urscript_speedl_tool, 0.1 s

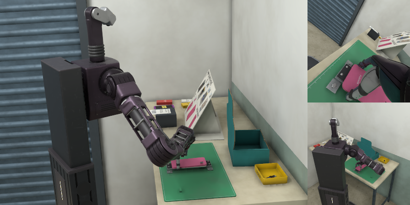R 58 853 1732, -9 100 1, -5 -1 100, 72, tips 12 -3 105, 20 82 106, 5 82 105, -9 36 47, -18 35 43. Base. Camera 1681, -2 31 95, 100 5 0

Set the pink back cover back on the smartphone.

speedl(in_tool([0.000, 0.000, 0.000, 0.00, 0.00, 0.00]), a=5)
rq_move(13)
set_thumb([0.000, 0.000, 0.000])
set_index([0.000, 0.000, 0.000])
set_middle([0.000, 0.000, 0.000])
set_ring([0.000, 0.000, 0.000])
set_little([0.000, 0.000, 0.000])
set_base([0.000, 0.000, 0.00])
